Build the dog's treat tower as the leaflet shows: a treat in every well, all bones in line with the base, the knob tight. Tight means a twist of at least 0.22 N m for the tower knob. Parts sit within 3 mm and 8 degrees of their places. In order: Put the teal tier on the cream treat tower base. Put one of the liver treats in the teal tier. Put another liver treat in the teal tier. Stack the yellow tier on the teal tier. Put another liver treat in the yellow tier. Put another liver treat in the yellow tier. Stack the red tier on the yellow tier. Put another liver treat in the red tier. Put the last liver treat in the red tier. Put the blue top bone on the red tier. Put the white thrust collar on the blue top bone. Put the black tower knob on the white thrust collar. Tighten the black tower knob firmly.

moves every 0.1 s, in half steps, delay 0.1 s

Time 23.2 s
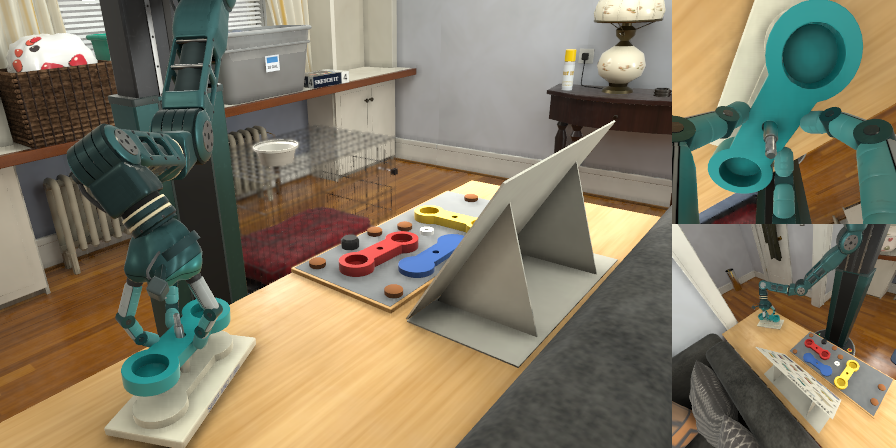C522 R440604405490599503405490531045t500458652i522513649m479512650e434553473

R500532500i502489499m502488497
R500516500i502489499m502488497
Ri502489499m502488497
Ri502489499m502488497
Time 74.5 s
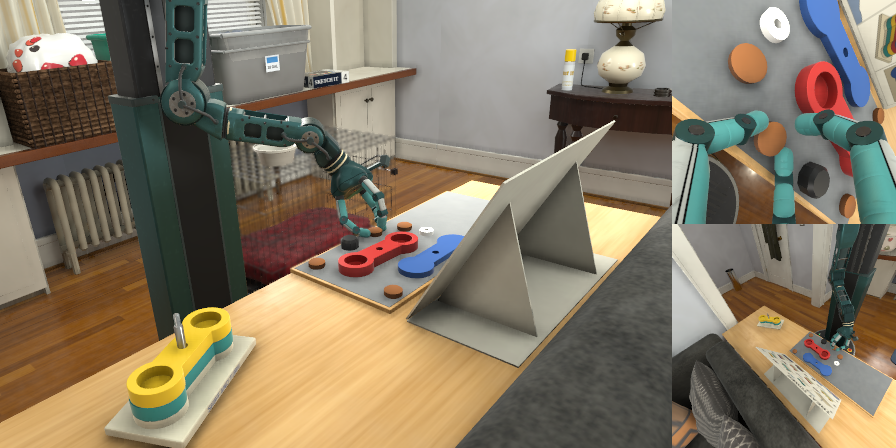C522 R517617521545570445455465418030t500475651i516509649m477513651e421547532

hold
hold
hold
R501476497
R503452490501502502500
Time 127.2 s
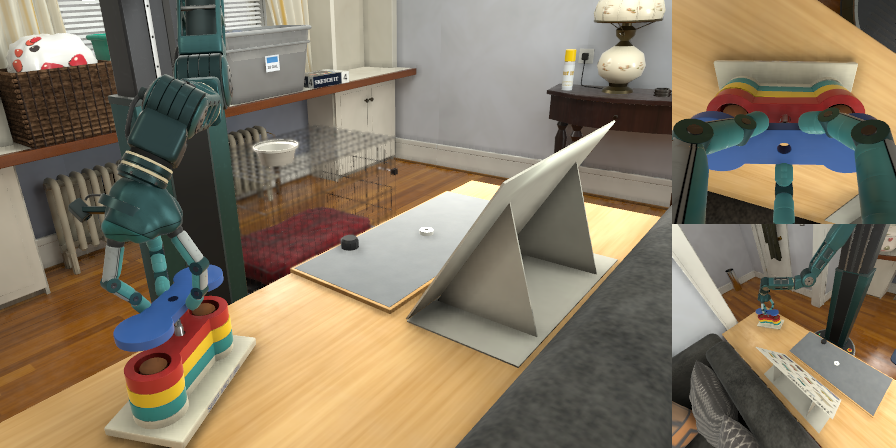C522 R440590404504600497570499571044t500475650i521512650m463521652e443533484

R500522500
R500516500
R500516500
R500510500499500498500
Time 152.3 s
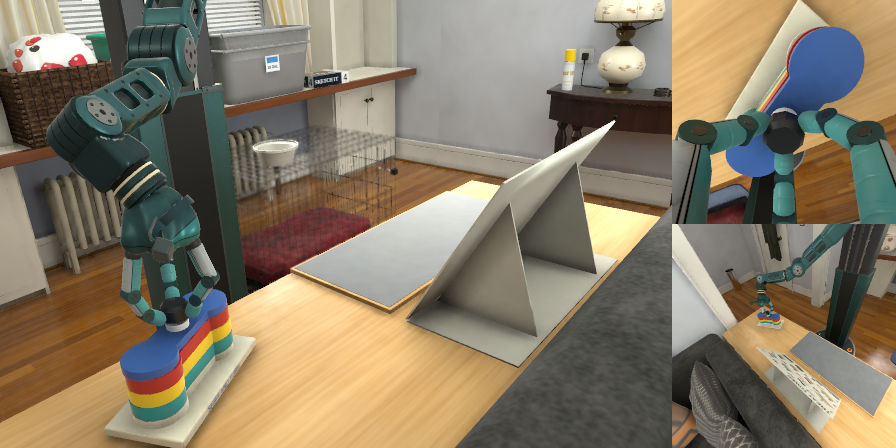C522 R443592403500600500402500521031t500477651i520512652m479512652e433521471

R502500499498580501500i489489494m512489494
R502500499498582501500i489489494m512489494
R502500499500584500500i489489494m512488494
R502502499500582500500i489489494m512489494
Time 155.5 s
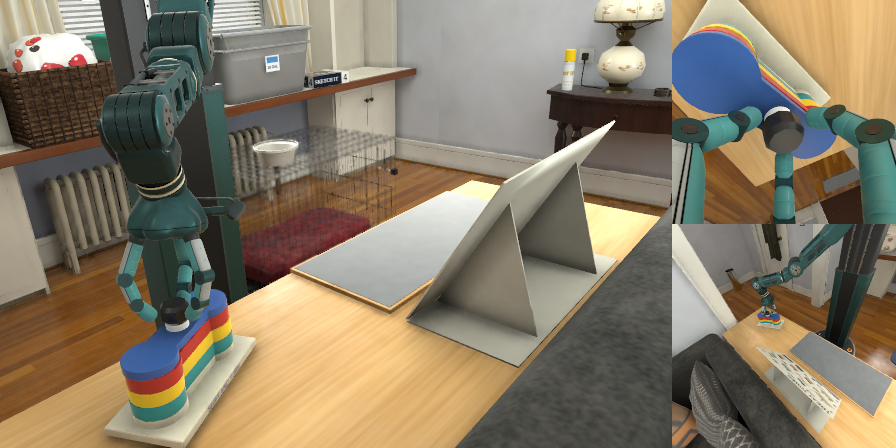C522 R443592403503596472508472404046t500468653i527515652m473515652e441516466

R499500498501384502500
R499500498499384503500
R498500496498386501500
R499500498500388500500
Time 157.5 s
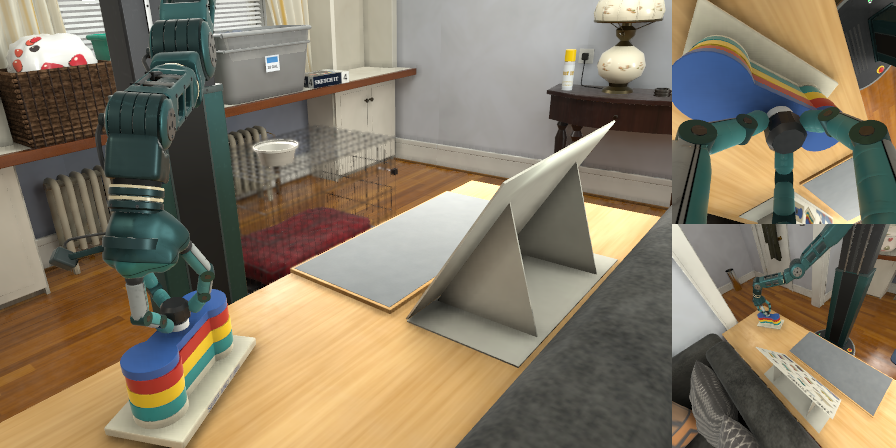C522 R443593403509596526529473592033t500476652i522513652m479512651e441518468

R498498505503612501500
R498498505502616499500
R500498506500614500500m514492493
R500498506501614502500
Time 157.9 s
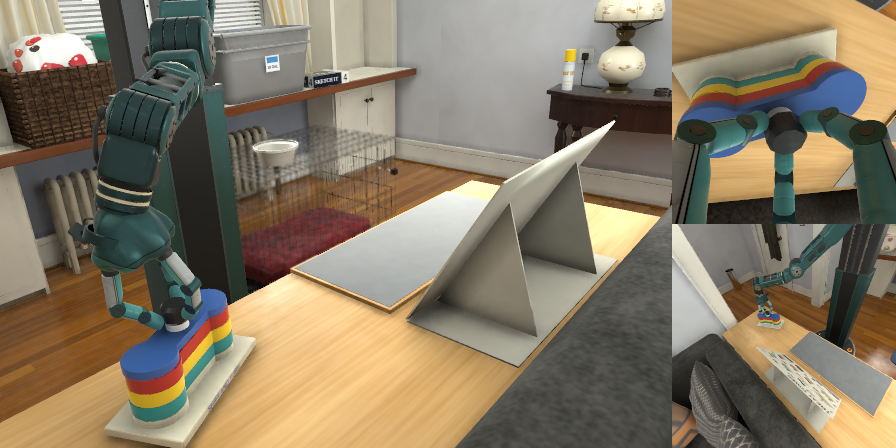C522 R443593403525596513585472545032t500476651i522512651m480512651e441518468

R502496506502614499500
R504496505502614499500
R506498504502614499500
R506498504500614500500
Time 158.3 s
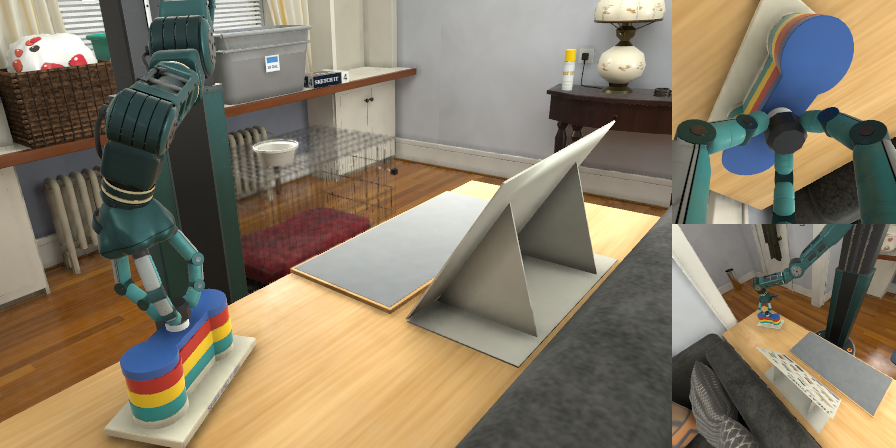C522 R443593403526596490590472467032t500476651i521512651m480512651e441517467

R507496501499614498500
R506496500501612497500
R506496500501612497500
R507496497499614498500
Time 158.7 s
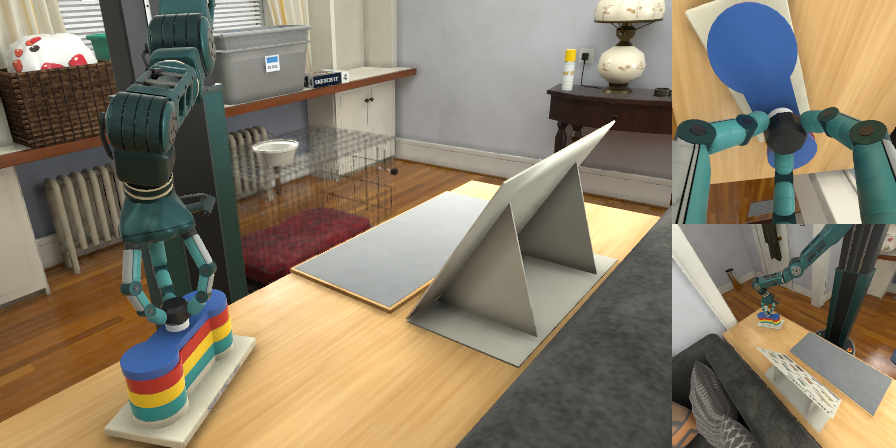C522 R443593404510596474536473411032t500476651i521512651m480512651e441516467

R507496497499614498500
R507496495499614498500
R504498494497614499500
R504498494497614499500
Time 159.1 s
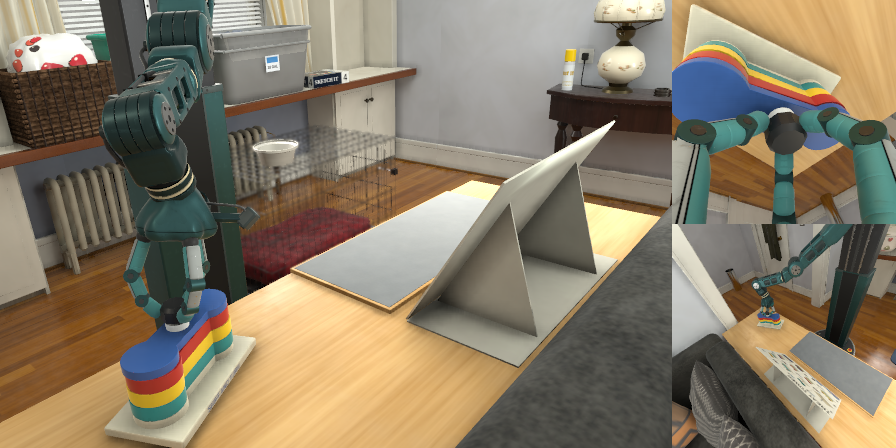C522 R444593404487596476458473413032t500476651i521512651m479512651e441515466

R503496492497612499500
R501496493498614501500
R500498494498614501500
R500498494498614501500
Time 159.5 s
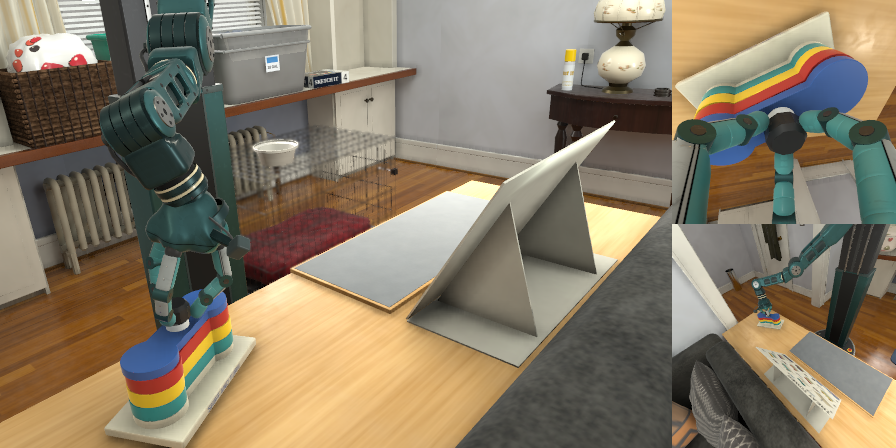C522 R444593403473596493408472473032t500476651i521512651m479512651e441516467

R498496494498614501500
R496496495498612501500
R496498495498612501500i485491493m515491492
R495498498498612501500
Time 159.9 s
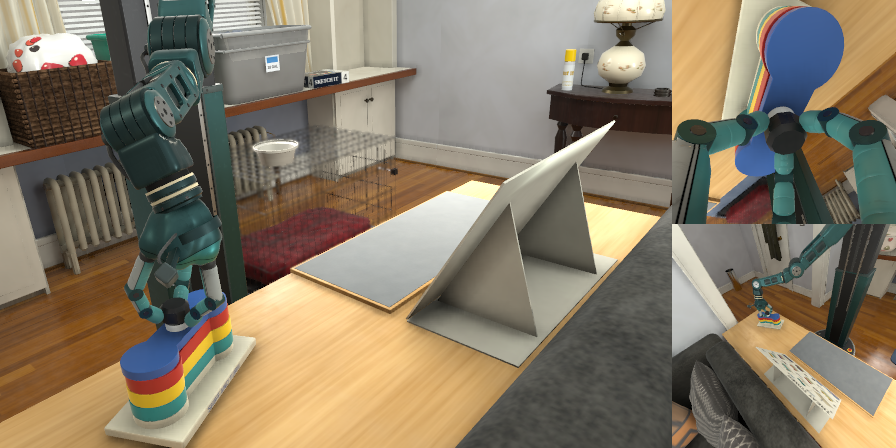C522 R444593403477596515418472551032t500476651i521512651m479512651e441517468

R495496498499598503500
R496498500501578502500t500511495i487492494m513491493
R498498501500548500500t500505498i494496497m506496497
R498496501500522500500t500499500i501500500m500500501
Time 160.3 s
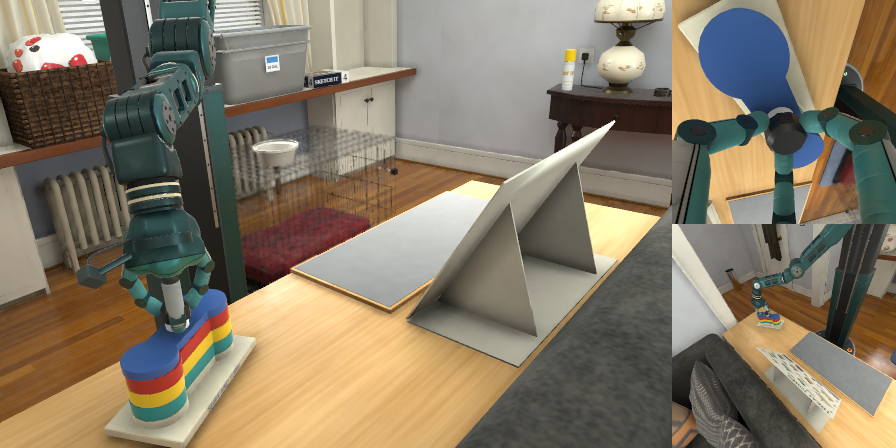C522 R444593403492596526472472592032t500476651i521512651m479512651e441518468

Rt500499500m499500500
Rt500499500i501501500m499501500
Rt500498500i502501500m499501499
R501500502t500497500i502501500m498501499
hold
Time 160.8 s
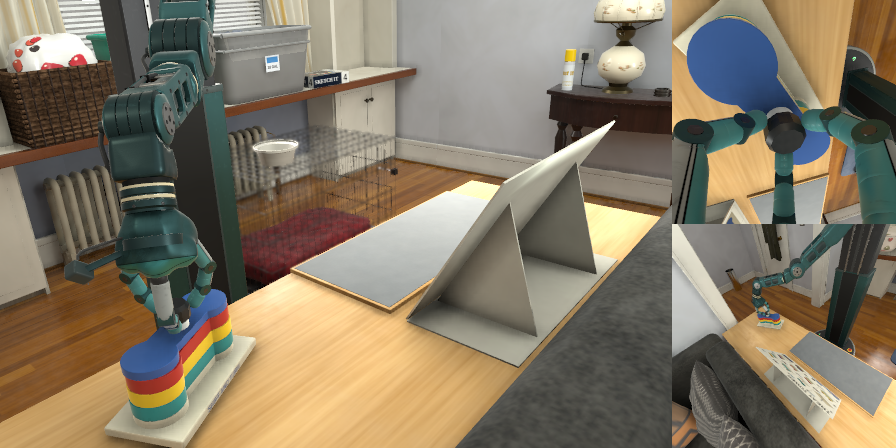C522 R444593403495596527481473594038t500473652i524514652m476514652e441518468

hold
Rt500499500i501501500m499501500
Rt500498500
R501500502t500498501i502501501m498501501
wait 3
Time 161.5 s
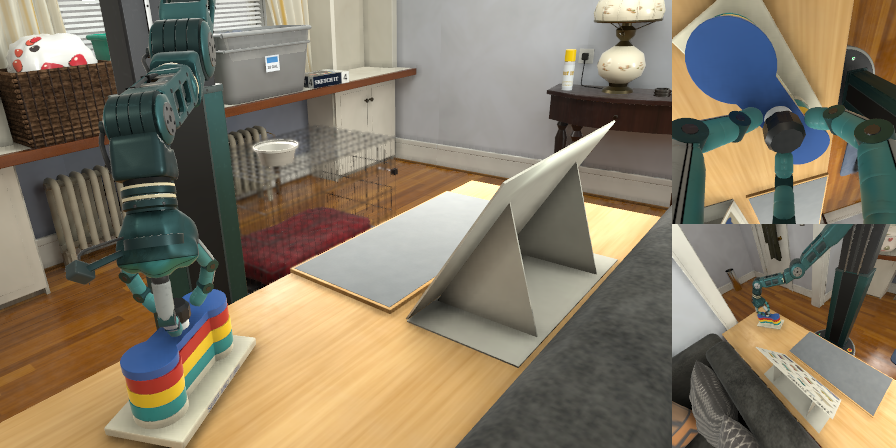C522 R444593403495596527481472594045t500469653i527515653m473515652e441518468

R502500499500474500500
R503500501500446500500
R503500503500416500500
R503500503500396500500
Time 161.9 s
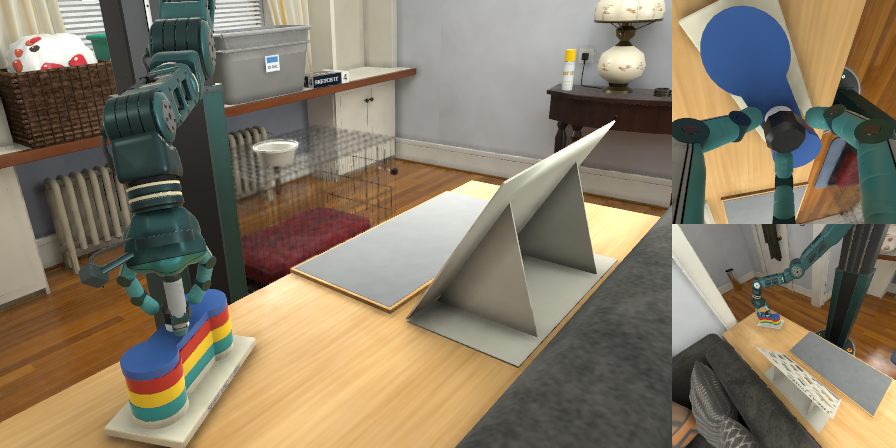C522 R444593403487596525457472586045t500469653i527515653m473515652e441518468

R503500503500388500500
R502500504500386500500
R502500504500386500500
R502498504502386499500
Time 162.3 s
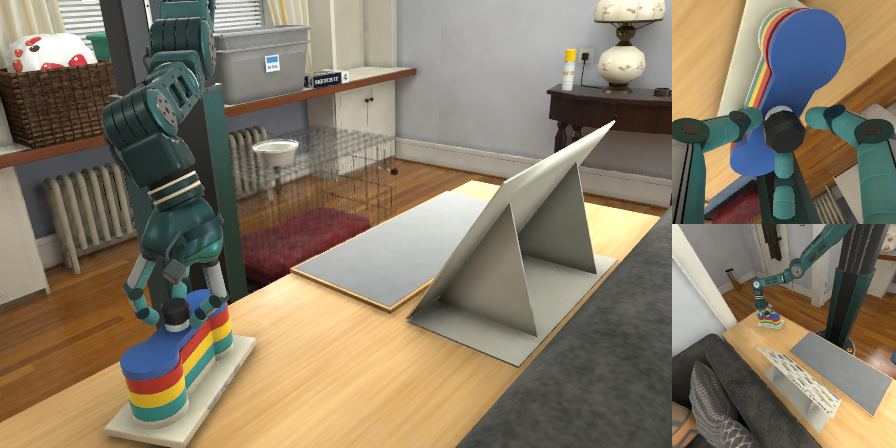C522 R444593403473596507408472526045t500469653i527515653m473515652e441518468

R499498503502386499500
R497500503502386499500
R497500503502386499500
R497500503500386500500
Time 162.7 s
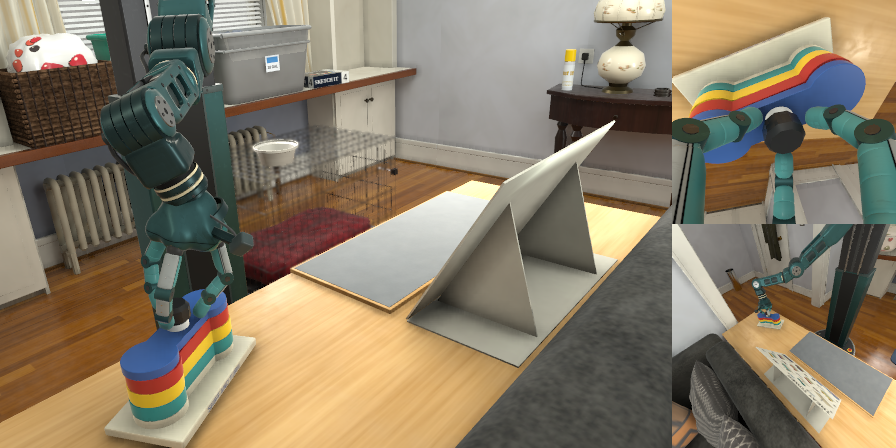C522 R444593403476596485419472448045t500469653i527515653m473515652e441517467

R497498503500386500500
R497500503502386499500
R498500501502386499500
R497500499500386500500
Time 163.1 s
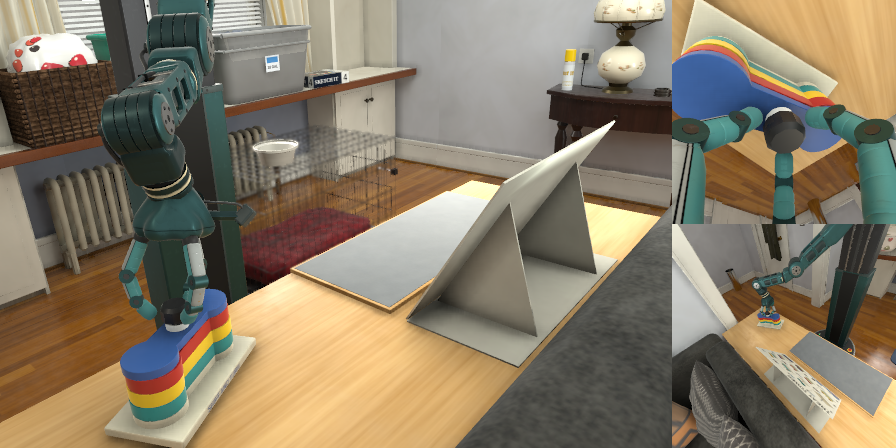C522 R443593404496596473485472405045t500469653i527515653m473515652e441516467

R497498499500386500500
R497498499501386502500
R499500498501386502500
R499500498500386500500
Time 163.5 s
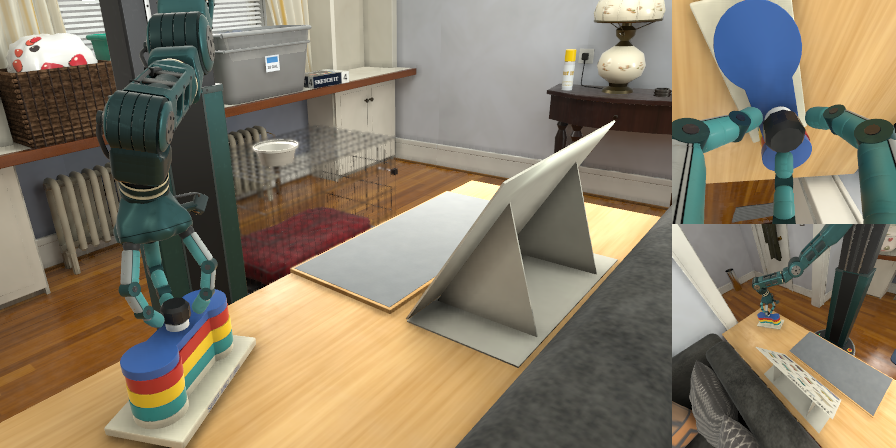C522 R443593403518596479561472425045t500469653i527515653m473515652e441516467

R498500496500386500500
R498500496498386501500
R500500496498386501500
R503500497500386500500
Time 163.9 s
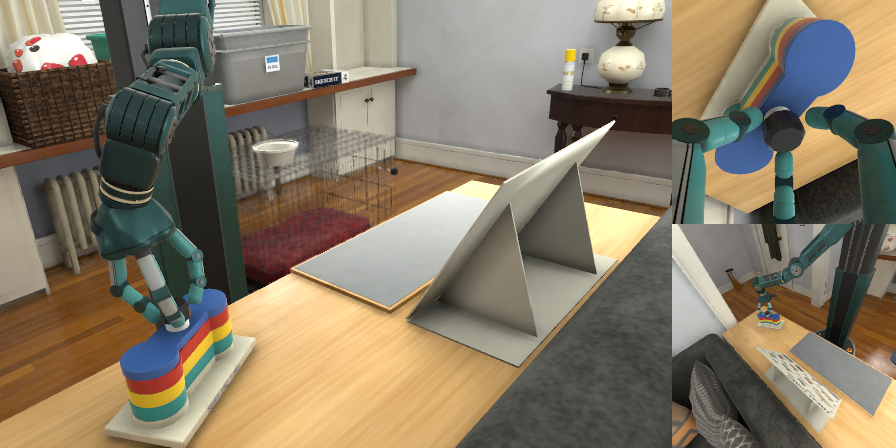C522 R443593403528596499596472495045t500469653i527515653m473515652e441517467

R503500497500386500500
R503500497498386501500
R501500497498386501500
R502500499500390500500t500503500i497498500m502499500
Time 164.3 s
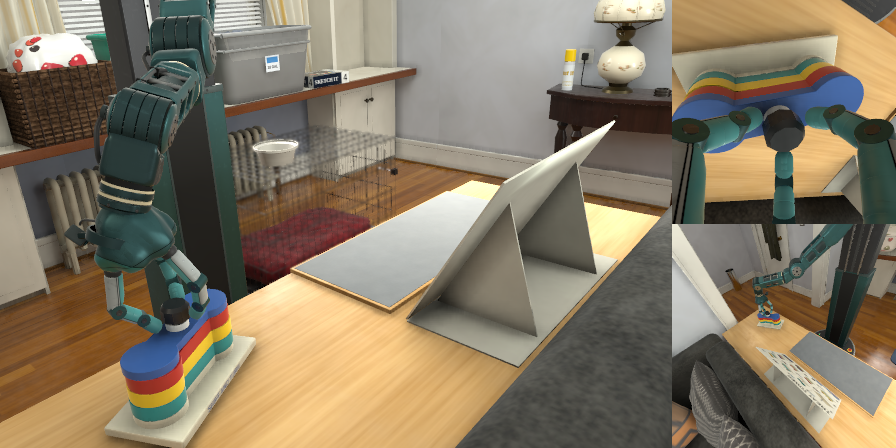C522 R444593403519596520567472569045t500469653i527515653m473515652e442517468

R502500499500408500500t500505500i495497500m507496500
R502500499498430501500t500505500m508495500
R502500499497462499500t500505500i495497500m504498500
Rt500505500i499499500m500500499
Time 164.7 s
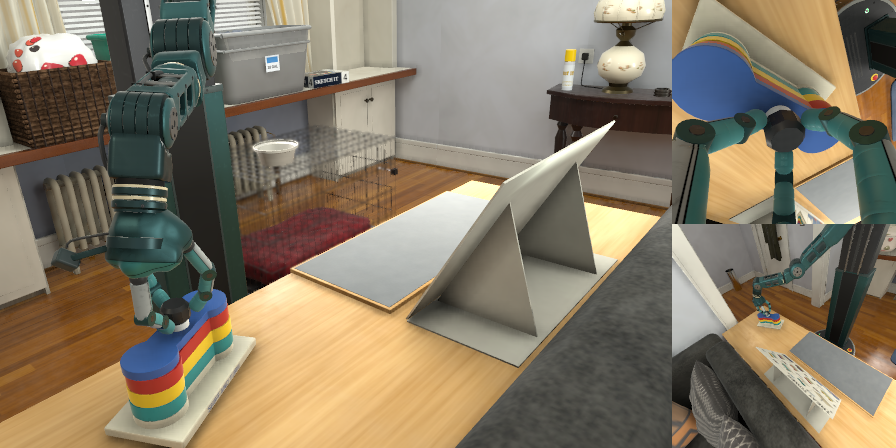C522 R444593403504596527515473595036t500474653i523513653m478512653e442518468

R498500501500502500500t500503499i495497498m505497498
R498500501502508499500t500508496i488493494m512493495
R498500501502530499500t500512494i483490491m517490492
R496500502500556500500
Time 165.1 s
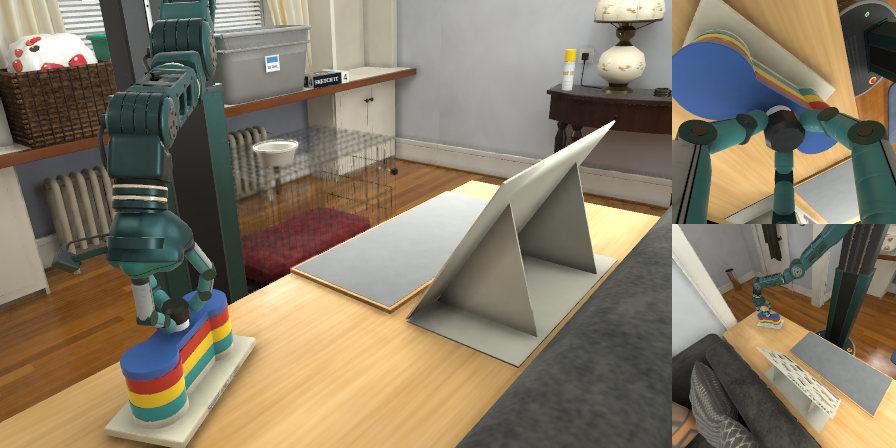C522 R444593403505596527518472594033t500475652i522513652m479512652e441518468

R496500502500582500500t500513495i483490492m517490492
R497498503500602500500
R497498503501612502500
R498500505501614502500t500514494i483490491m518490491
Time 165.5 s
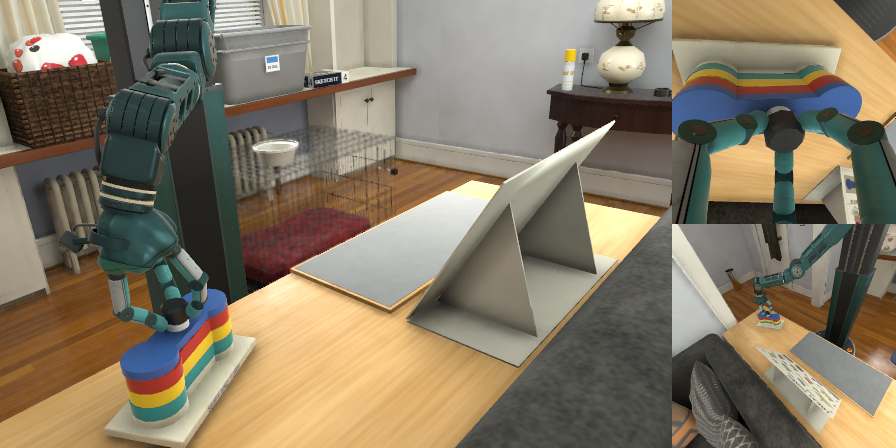C522 R443593403521596518571472565032t500475652i521512652m480512652e441518468

R498498505500614500500
R498498505502614499500
R500500506502612499500
R502498506502612499500
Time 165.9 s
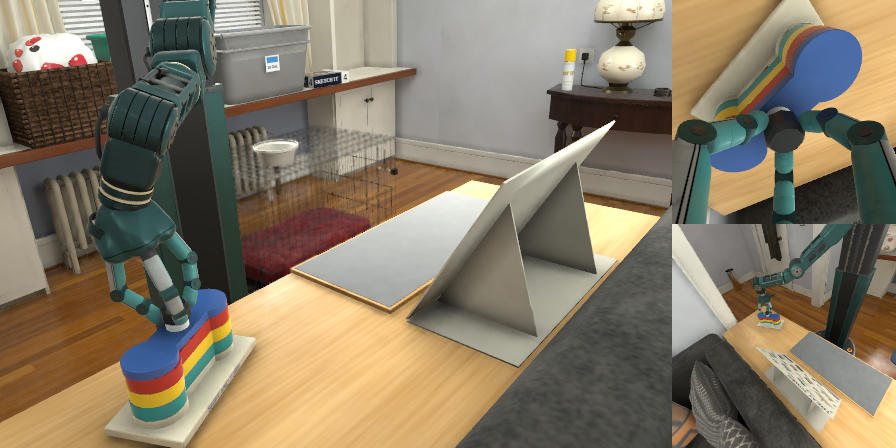C522 R443593403528596497596472490032t500476652i521512652m480512652e441518468

R502498506502614499500
R504498505502614499500
R504498505502614499500
R506498504499612498500
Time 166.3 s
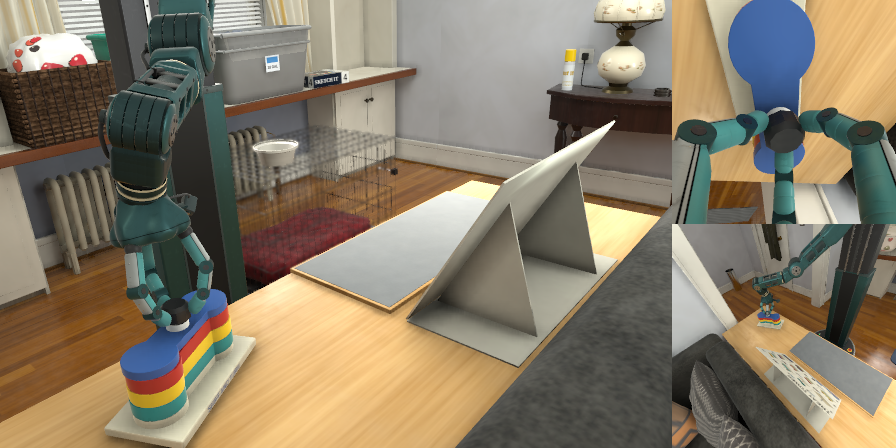C522 R443593403516596477557473422031t500475652i521512652m480512652e442516467

R505498502499612498500
R507498501499612498500
R506498500499614498500
R506498500499614498500
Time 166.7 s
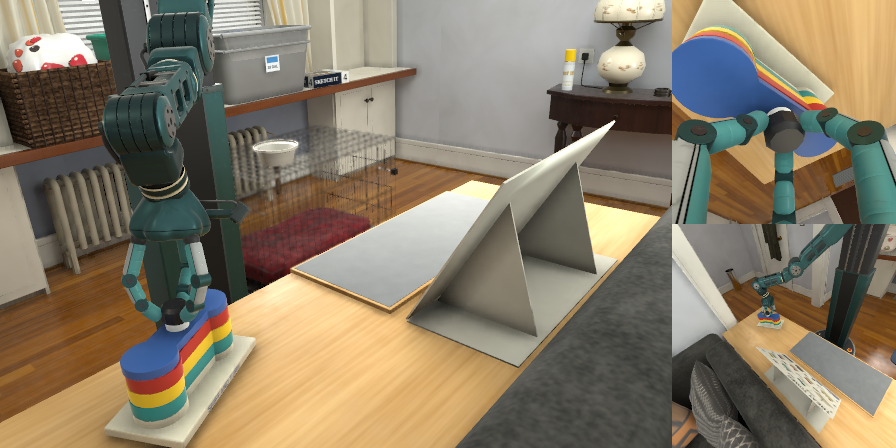C522 R443593403494596473481472406032t500476652i521512652m480512652e441516467

R506498498499614498500
R505498496499614498500
R505498496497612499500
R504498494497614499500
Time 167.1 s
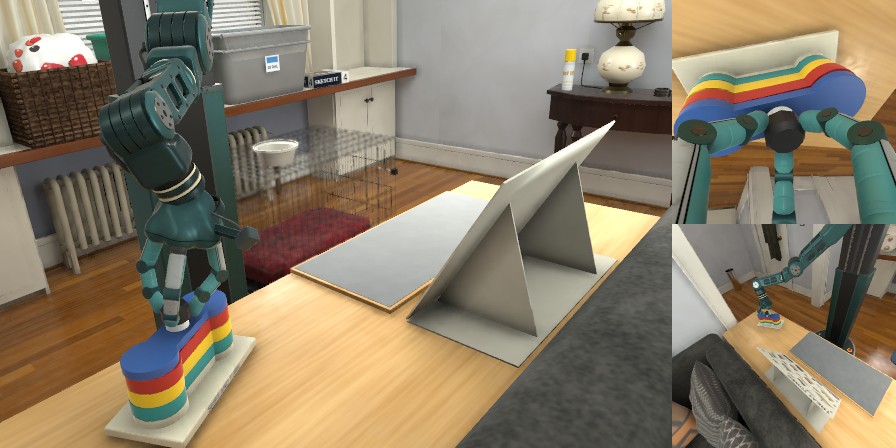C522 R444593404476596487417473451032t500476652i521512652m480512652e441516466

R502498495498614501500
R501498493498614501500
R500498494496614502500
R500498494496614502500
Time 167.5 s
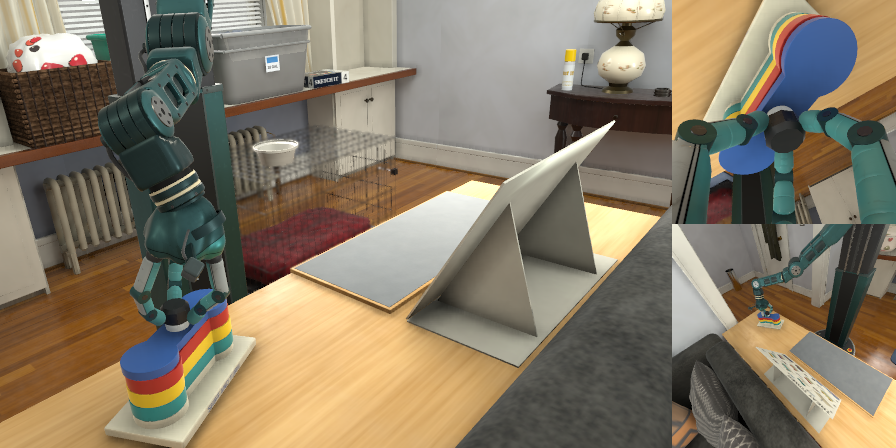C522 R444593403474596510408472528032t500476652i521512652m480512652e441516467

R498498494496614502500
R496498495497612503500
R497498497497594503500
R497498497497570503500t500511496i487493494m513492494
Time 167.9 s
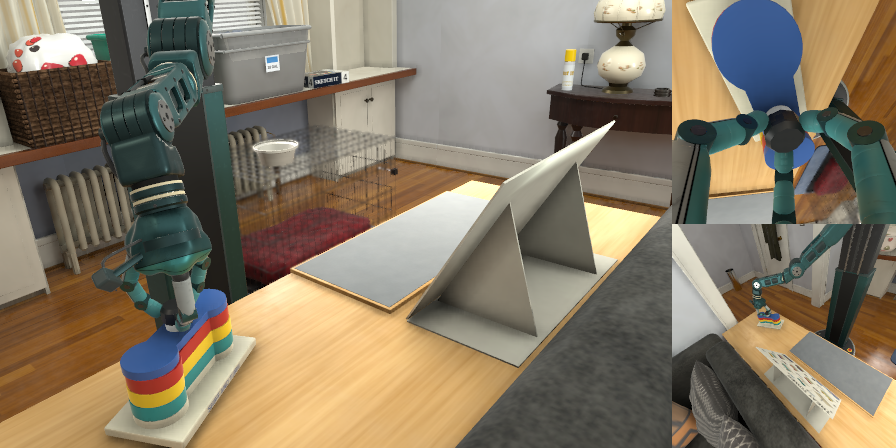C522 R444593403489596526458472586032t500475652i521512652m480512652e441518468

R499498498498540501500t500504499i495497498m504497498
R499498498499516503500t500499500i501500500m499500500
Rt500499500m499501500
Rt500498500i501501500m499501500
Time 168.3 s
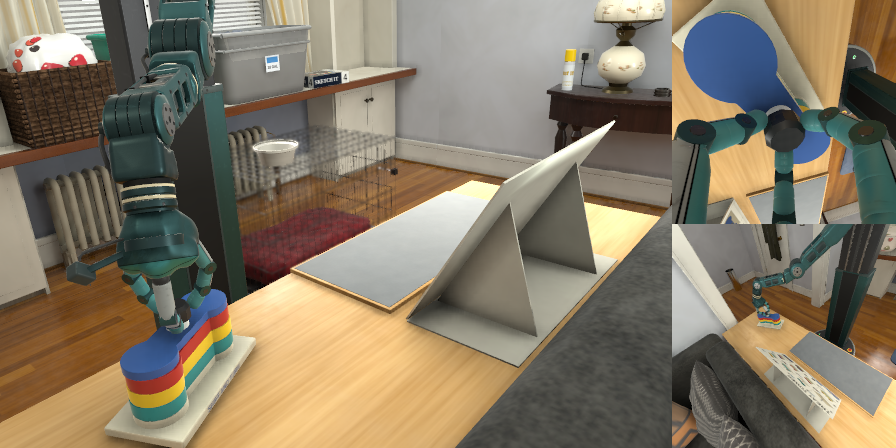C522 R444593403495596528481472594035t500474652i523513653m479512652e441518468

Rt500498500i501501500m498501500
Rt500496500i503502500m495503500
Ri504502500
hold
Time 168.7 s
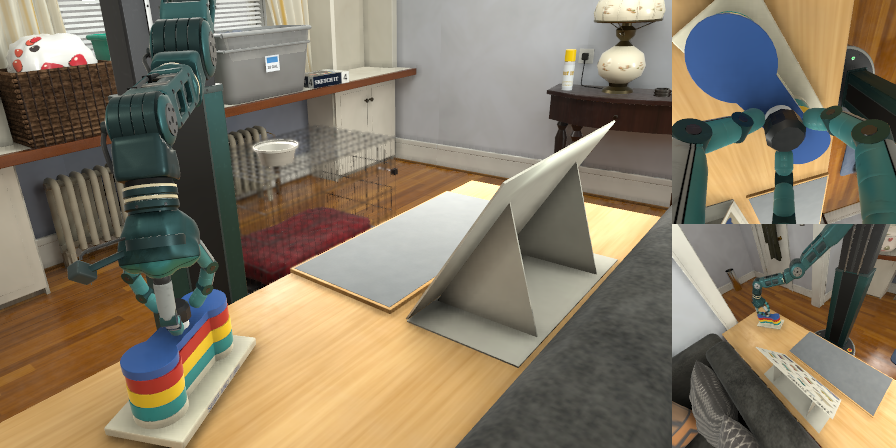C522 R444593403494596527481472594041t500471652i525515653m475514652e441518468

R497500499t500499500i501501500
R497500497
hold
hold
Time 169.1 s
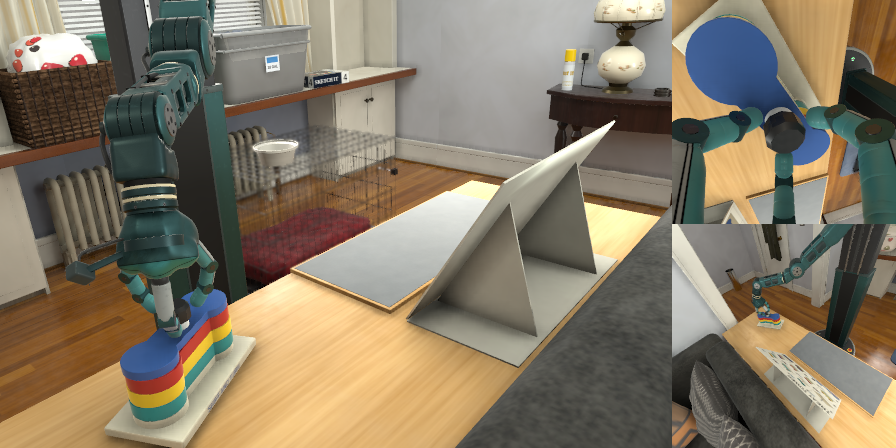C522 R443593402494596527481472594046t500469652i527516653m473515653e441518468

hold
R501500502500474500500
R503500503500444500500
R503500503500416500500
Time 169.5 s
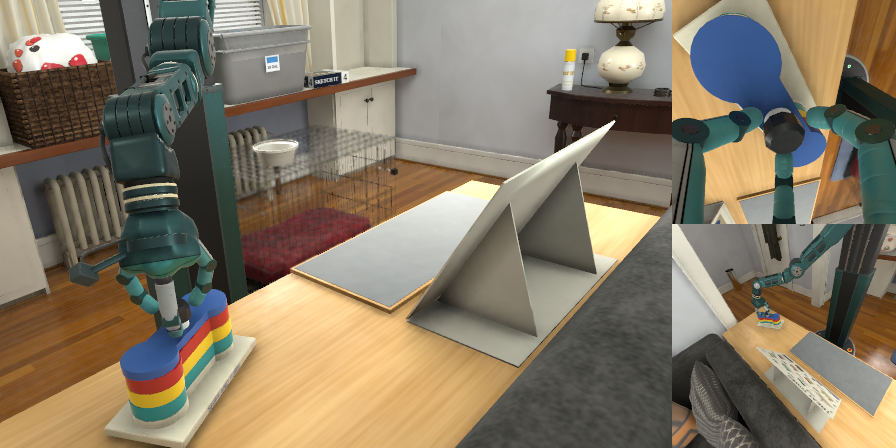C522 R443593403491596526469472591046t500469652i527516653m473515653e441518468

R503500503502398499500
R503500503501388497500
R502498504499386498500
R500500504499386498500
